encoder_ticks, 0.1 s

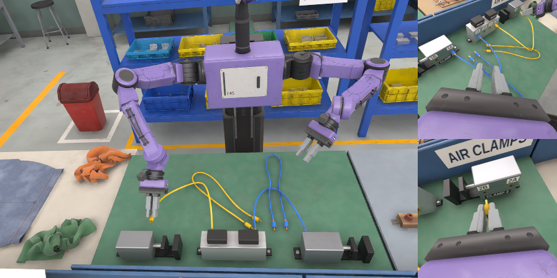R joints 118 56 36 101 32 39 74, 645 -355 81, 74 -8 -67, -10 -99 1, 12. L joints 83 80 99 124 89 49 -27, 509 188 209, 47 -63 -62, -80 -60 0, 23. Torso joints 763. Base. Camera 1293 -40 972, -76 -9 -64, -4 99 -9
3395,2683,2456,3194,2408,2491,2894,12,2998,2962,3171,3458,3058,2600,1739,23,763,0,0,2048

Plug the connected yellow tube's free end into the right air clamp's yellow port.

3338,2652,2470,3112,2444,2390,2880,0,2998,2963,3171,3458,3058,2600,1739,23,763,0,0,2048
